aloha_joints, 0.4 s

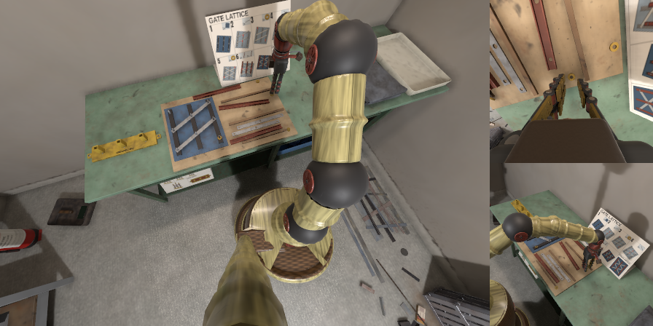R joints 0 19 29 70 -1 60 -91, 692 -2 65, 1 -1 -100, 100 2 1, 27. Torso joints 29. Base. Camera 34 188 714, 36 -2 -93, -6 -100 0
[0.000, 0.340, 0.514, 1.215, -0.010, 1.055, -1.583, 0.20, 0.029, 0.000, 0.000, 0.000]

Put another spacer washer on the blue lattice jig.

[-0.003, 0.357, 0.535, 1.222, -0.010, 1.009, -1.579, 0.20, 0.029, 0.000, 0.000, 0.000]
